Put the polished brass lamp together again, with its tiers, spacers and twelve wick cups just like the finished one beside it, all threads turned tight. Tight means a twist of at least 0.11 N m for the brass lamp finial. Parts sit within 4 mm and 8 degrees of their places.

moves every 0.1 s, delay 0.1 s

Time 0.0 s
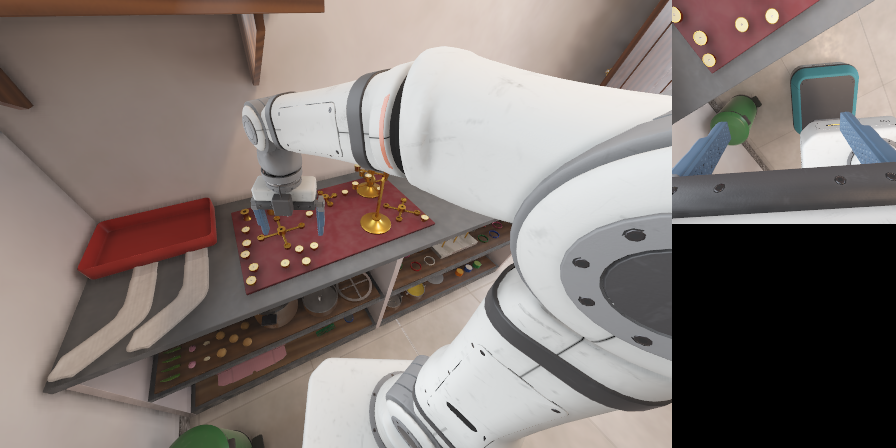C544 R477590337500600500600500497110e536514267

hold
R506500501
R516500504
R531500507
R543499509
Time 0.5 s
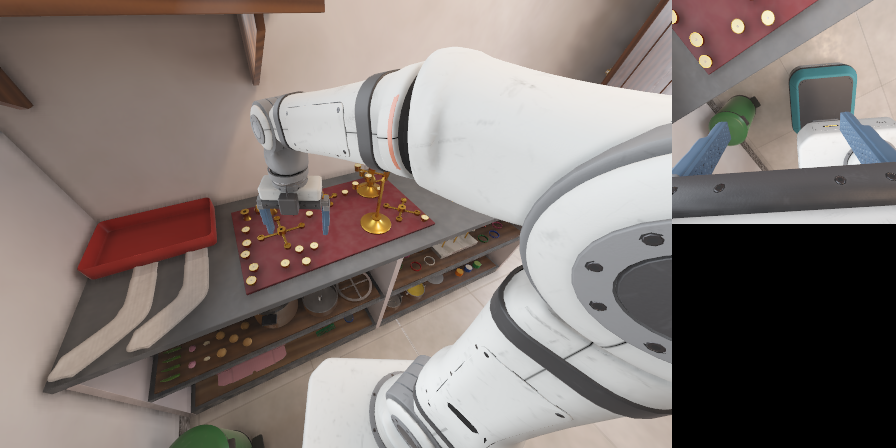C544 R481590338500600500600500497110e537514266

R551499511
R554499512
R555500513
R556500512
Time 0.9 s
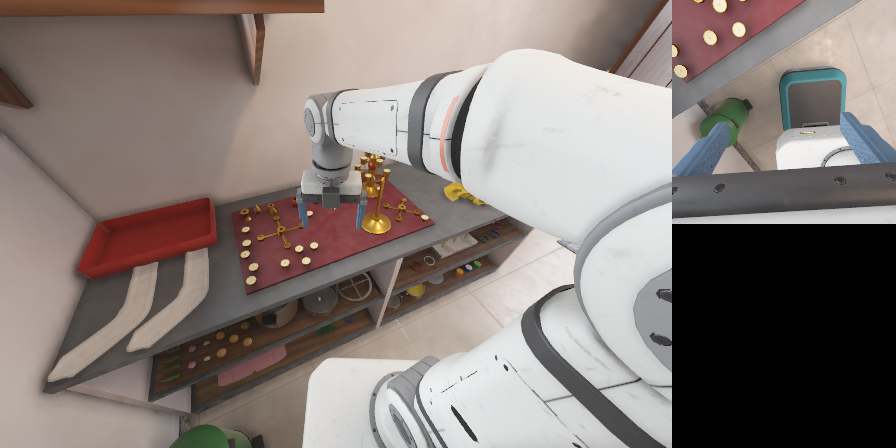C544 R501589343499600500600501497110e540514260

R556500512
R556500513
R555500513
R555500513
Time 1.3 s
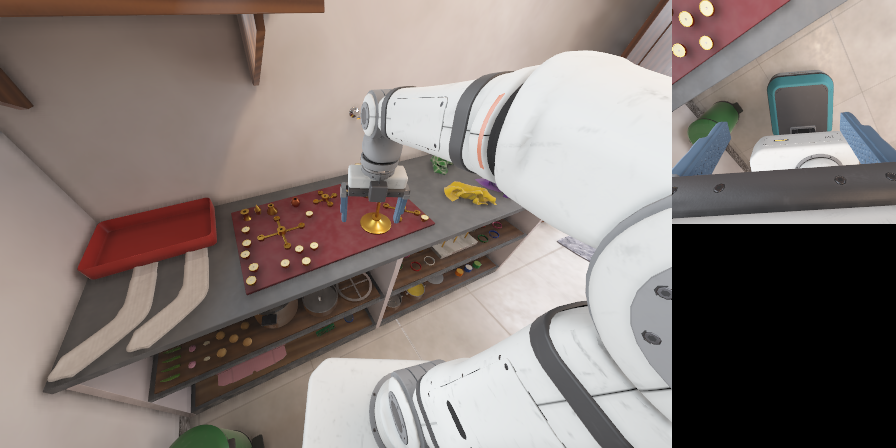C544 R523589347499600500600501497110e540515257

R556500513
R556500513
R555500513
R554500513
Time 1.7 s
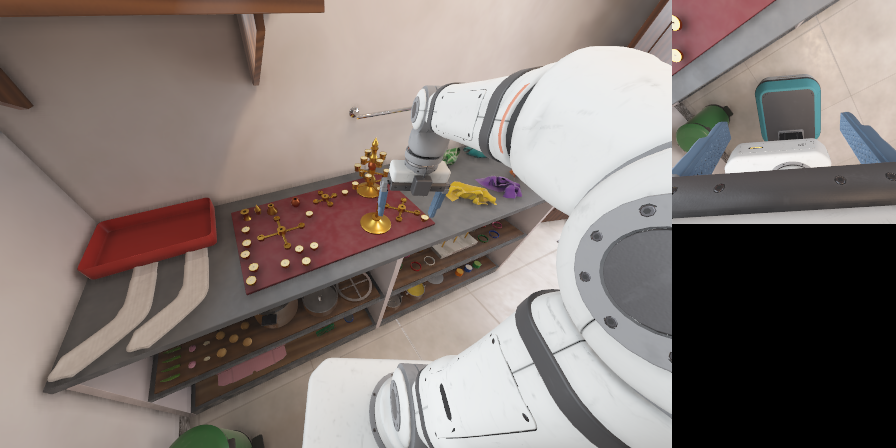C544 R545590352499600500600501497110e538514260

R547500511
R537500509
R523500505
hold
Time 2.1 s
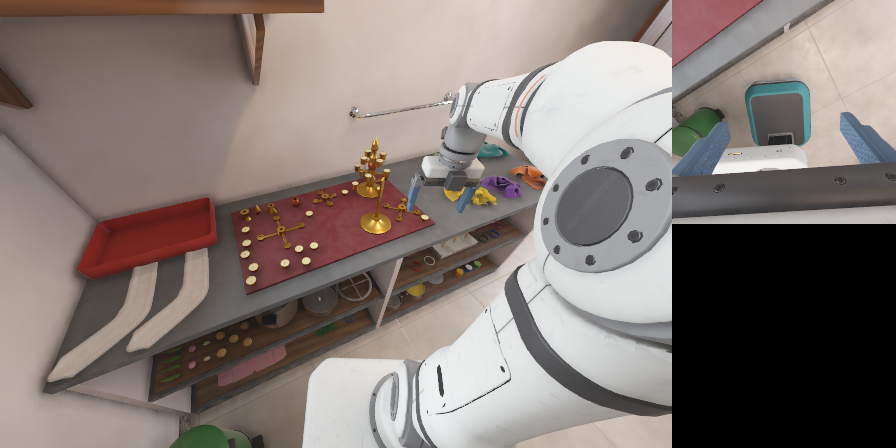C544 R563590356499600500600501497110e539515268

R502500501
hold
hold
B501500501
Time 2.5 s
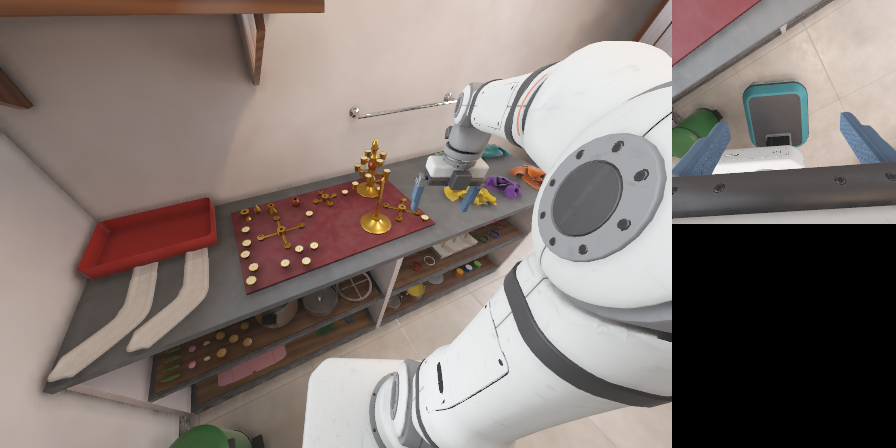C544 R564590356500600500600500497110e540514268

B507500508
B517500521
B528501539
B538501555
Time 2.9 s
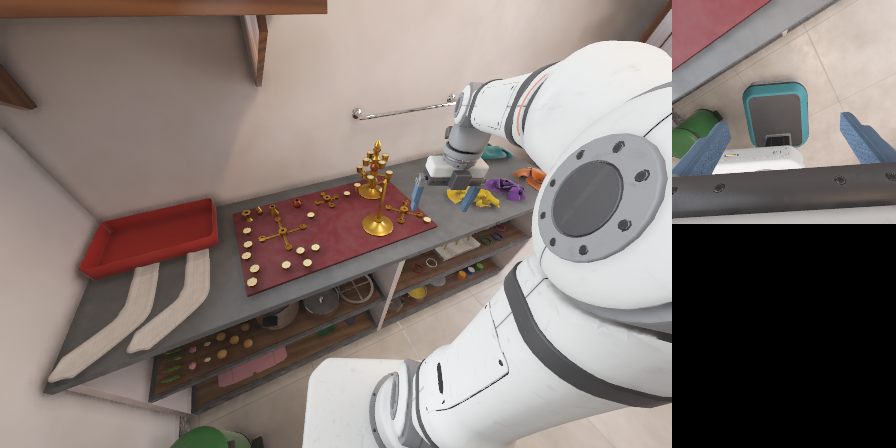C544 R564589356500600500600500497110e540515267

R499500500 B545502568
B549503577
B548504580
B544504578
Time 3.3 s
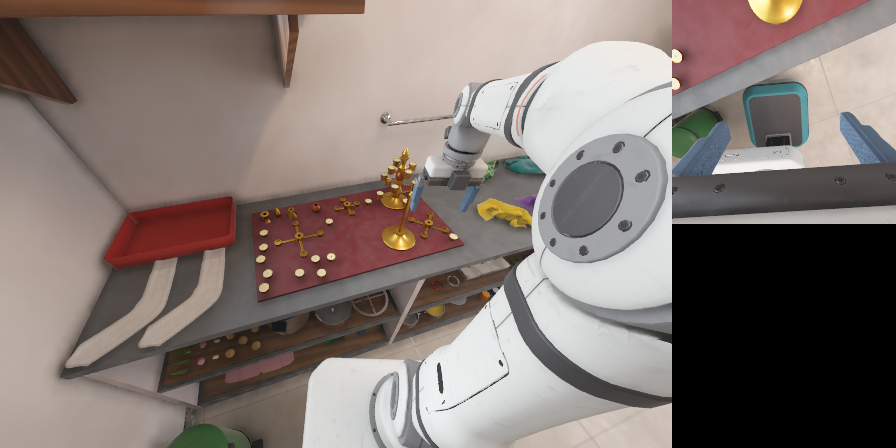C544 R563590356500600500600500497110e540515268

B537506567
B527506550
B515507529
R501499498
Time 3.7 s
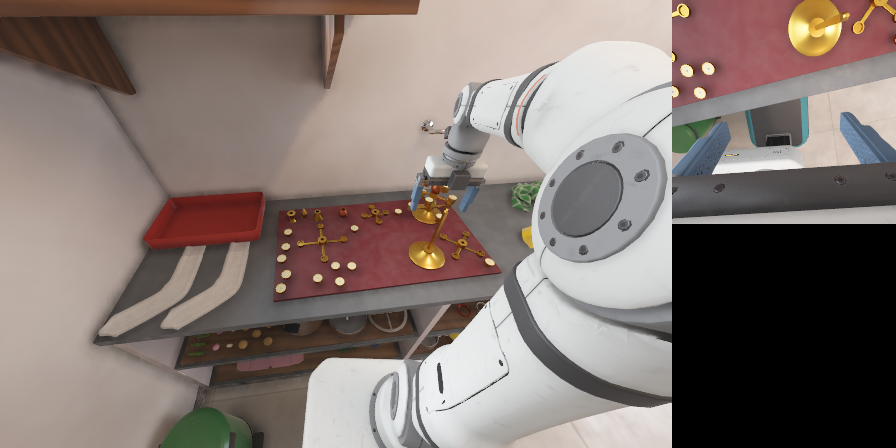C544 R563590356500600500600500497110e540515267

R501499498
hold
R501500501
hold
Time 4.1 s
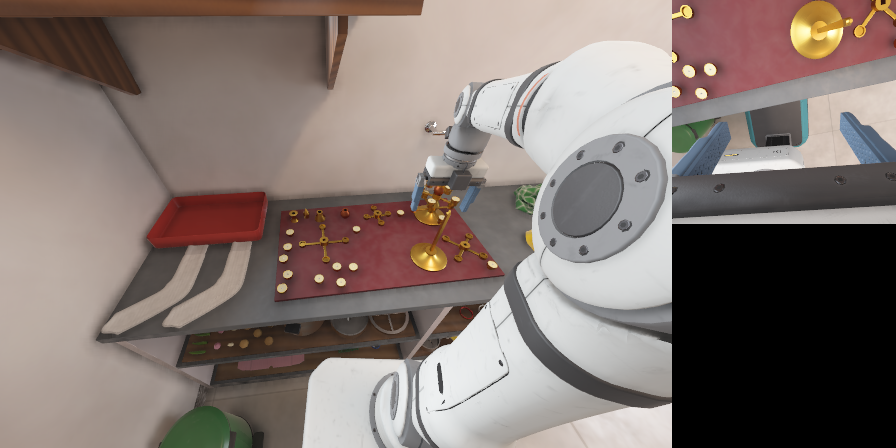C544 R564590356500600500600500497110e539515268

hold
hold
hold
R494501503498502500460 B500500500
R486503507495505500460
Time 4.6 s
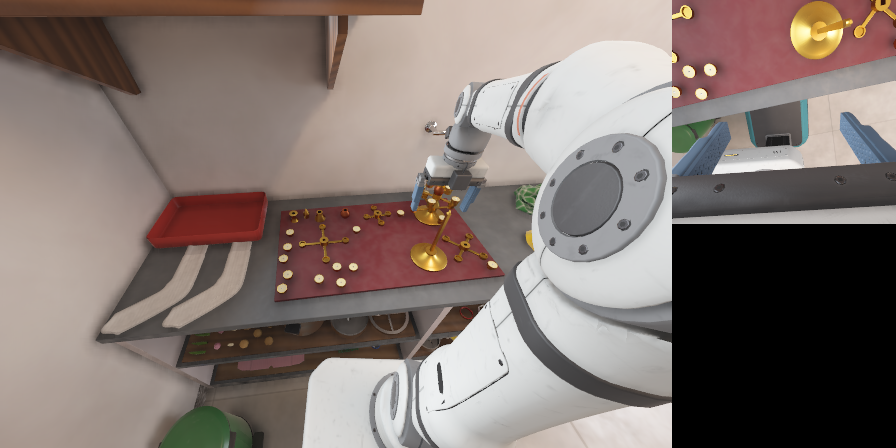C544 R563589357500600499600500496110e540515269

R474511514492509501460
R466520517490512501460
R460527519489514502460
R458531521489515503466
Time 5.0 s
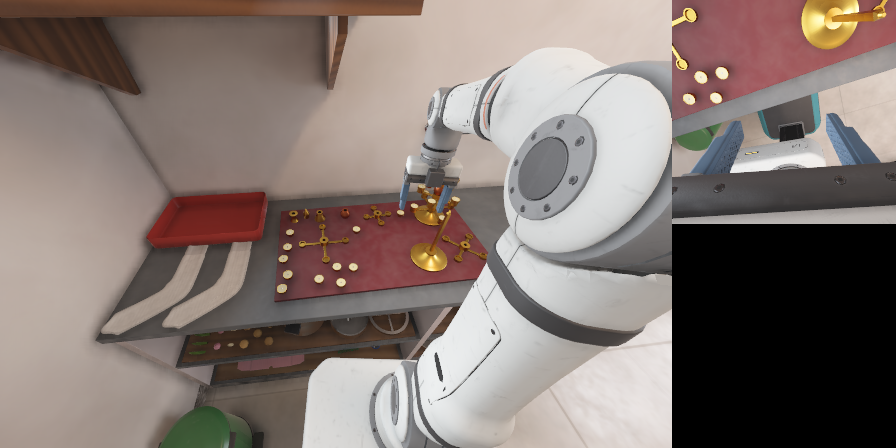C544 R553595362499599489599500483078e540515277

R458533522489515503500
R458535520490514504500
R458536519490514504500
R459537519491515505500
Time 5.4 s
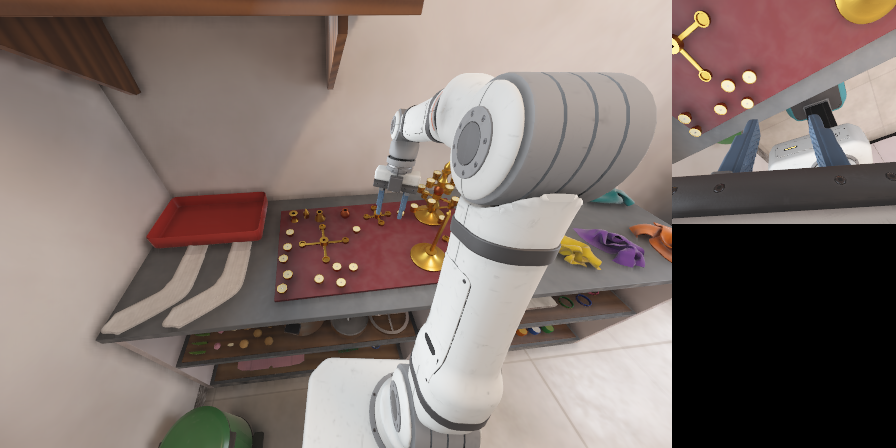C544 R536608370491596475593500464048e539519295

R460537519491515505500
R459537519491515506500
R458535519491515506500
R457533521491515507500
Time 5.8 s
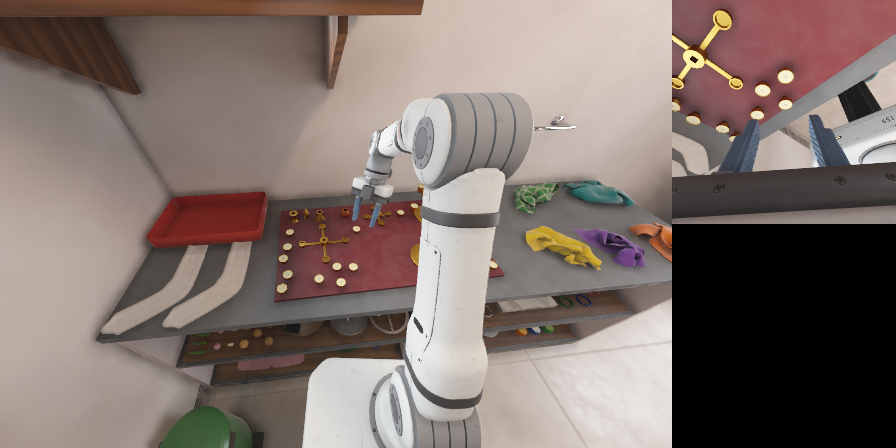C544 R520623378478591465584499446048e536527313

R455530522491514508500
R454529523491513509500
R455530523491512510500
R458533522492512510500
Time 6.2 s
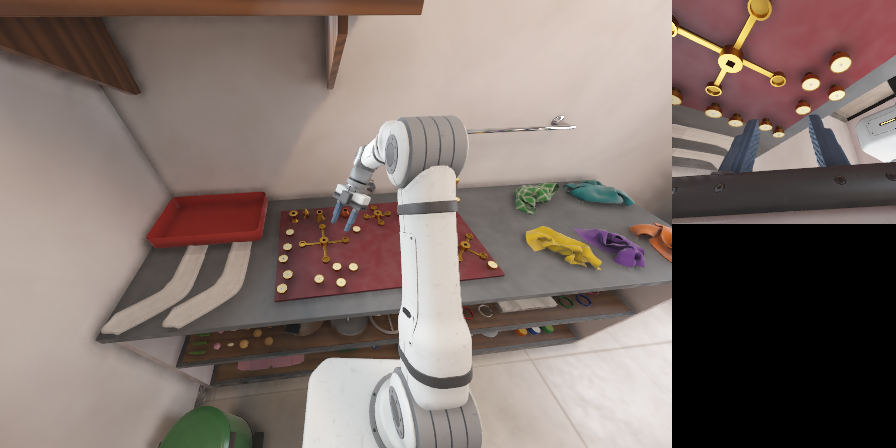C544 R499637388460582458571499430048e531542332

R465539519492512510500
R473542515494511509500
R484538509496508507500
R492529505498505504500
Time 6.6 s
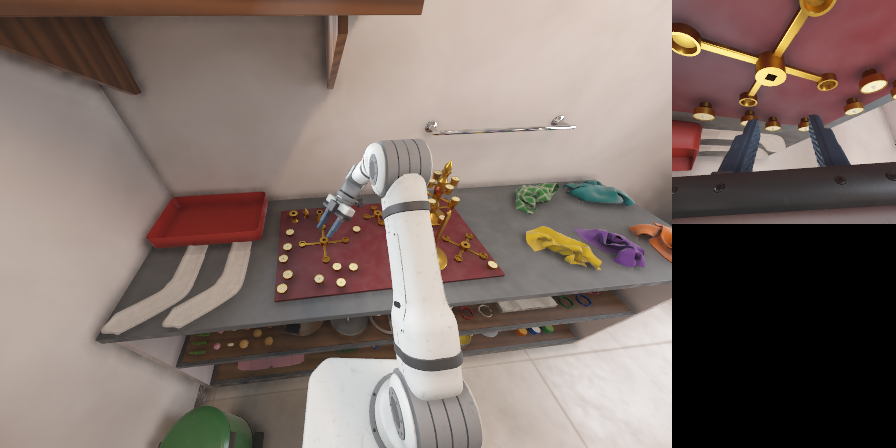C544 R488651393446573458561499421048e528553342

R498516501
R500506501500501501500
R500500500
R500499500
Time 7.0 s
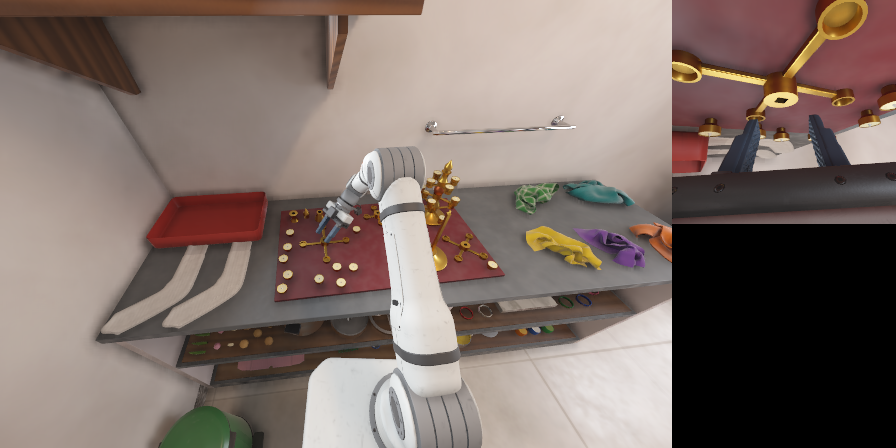C544 R487657394443571458559500419048e528558346

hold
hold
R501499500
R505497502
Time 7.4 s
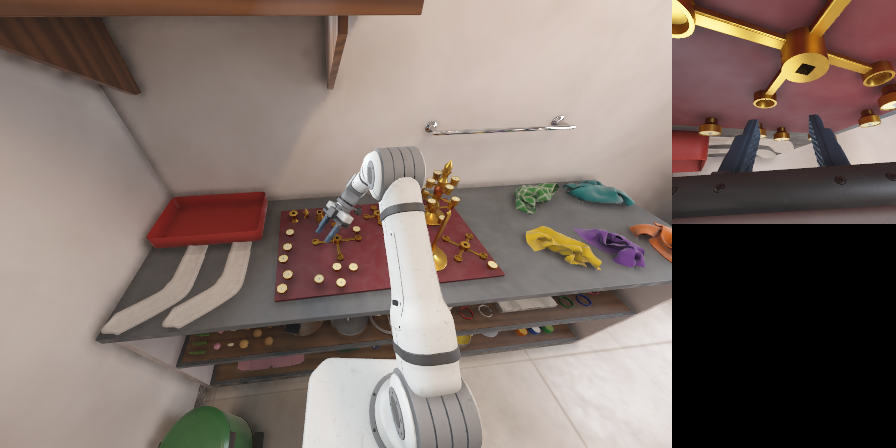C544 R487657394443571458559500419048e528558346

R510495504
R513498506500501500500
R512503505
R508504502
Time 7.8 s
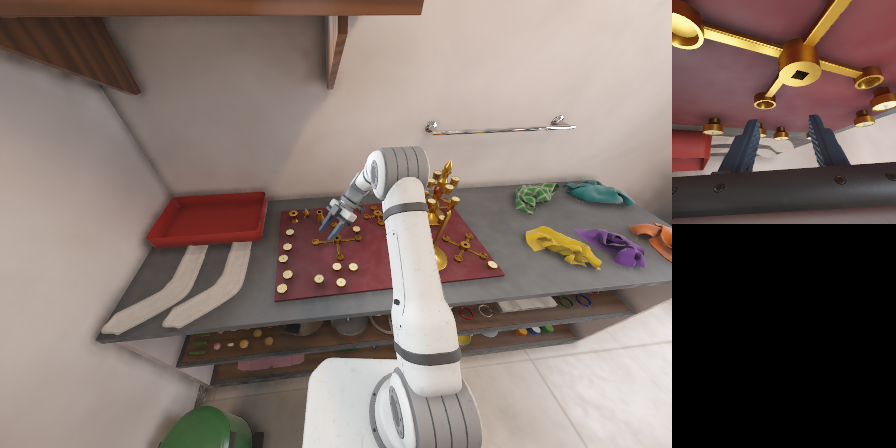C544 R491656396443571459558500419048e530558346

hold
hold
hold
hold
R508496502
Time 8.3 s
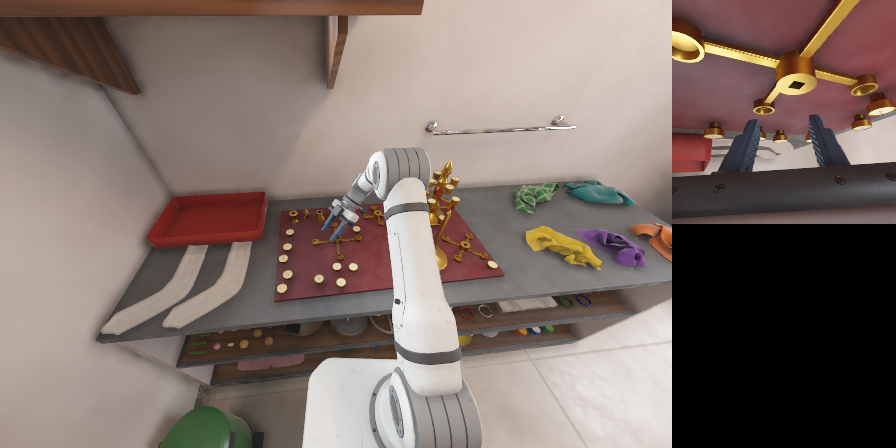C544 R492657396443571459558500419048e531559347

R517493504
R523497505
R521504504500499500500
R513506502
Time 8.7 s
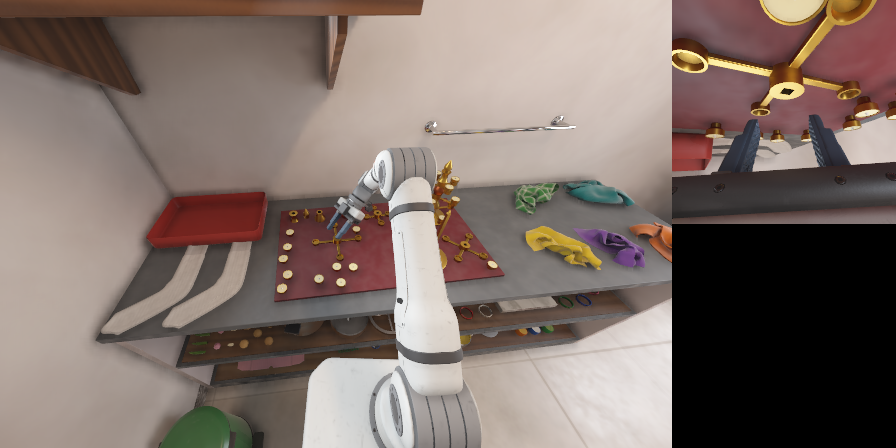C544 R499656398442571459558500419048e534559347

hold
hold
hold
R500500500
R500506500
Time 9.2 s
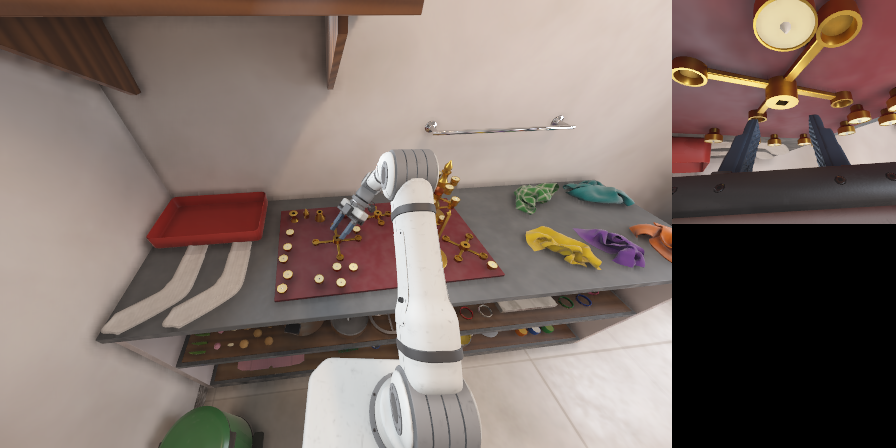C544 R501657398443571458559500419048e536560348

R500515500
R499521500
R499517500
R500511499
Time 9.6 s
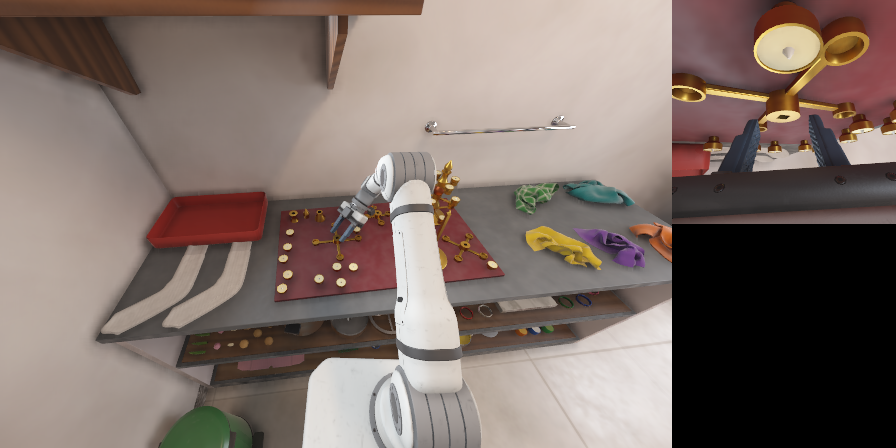C544 R501663398443571458559500419048e535564350

hold
hold
hold
R500500500500500500460
R500500500500500500460
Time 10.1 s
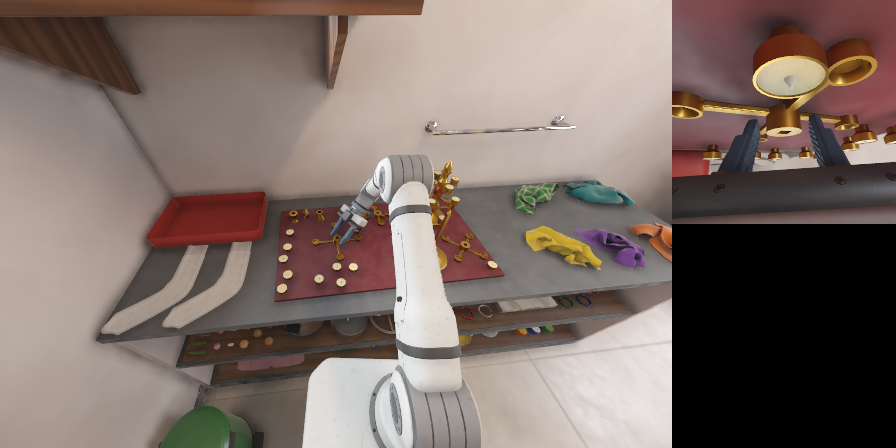C544 R501665398443571458559500419048e536564351

R500500500500500500460
R500499500500500500460
R500499500500500500467
hold
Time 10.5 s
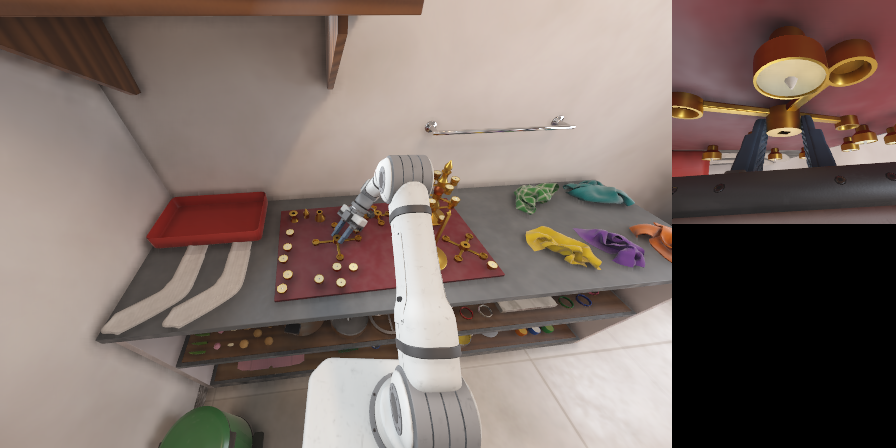C544 R501665398443571458559500419033e536564351

R499494498
R499484494500499500500
R500471489500495500500
R505458483500490500500
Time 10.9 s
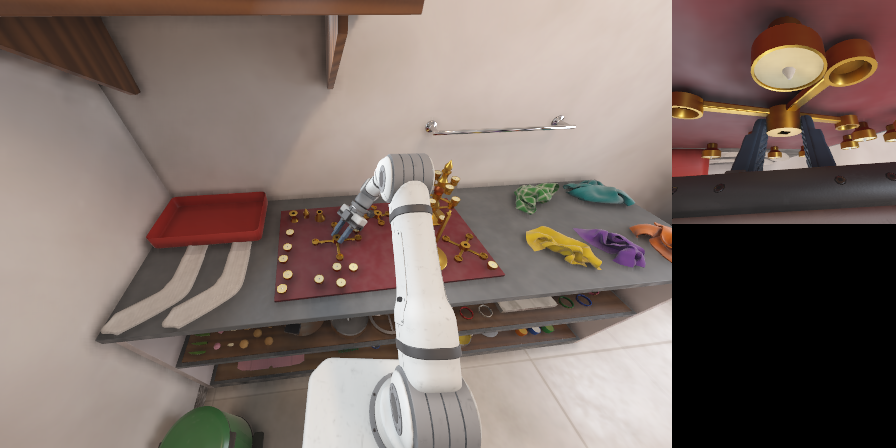C544 R501663397443571458559499419032e535562349

R511454481500486501500
R518458481500483501500
R523465483500481500500
R525471485500480500500
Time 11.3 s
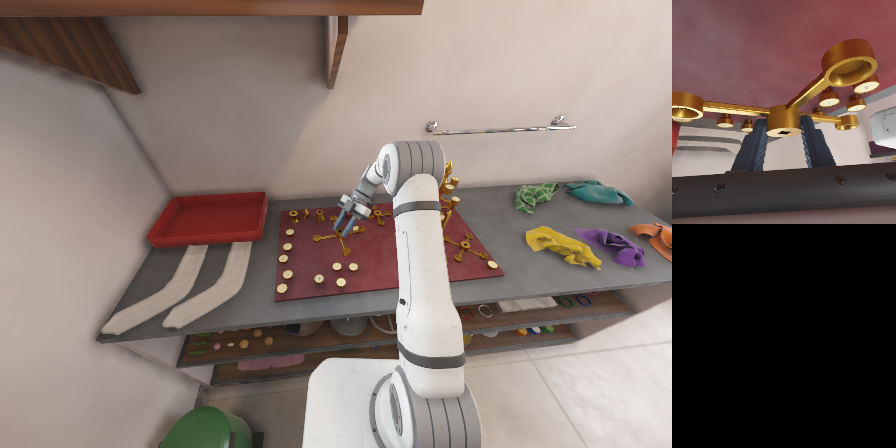C544 R506645389453571448574500433032e535552342

R527473485499480500500
R530475487499480500500
R531475488500480500500
R532474488500480500500
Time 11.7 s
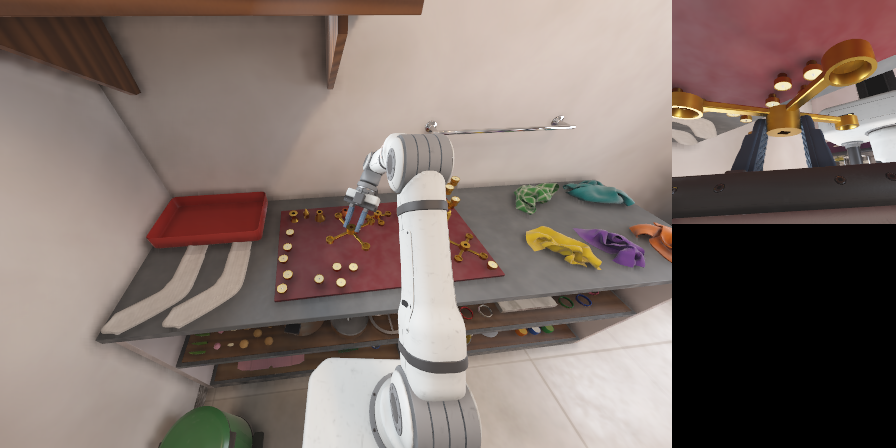C544 R515636384467571438588500453032e536549340

R533472489500480500500
R535471490499480500500
R536470491499481500500
R537468491499481500500
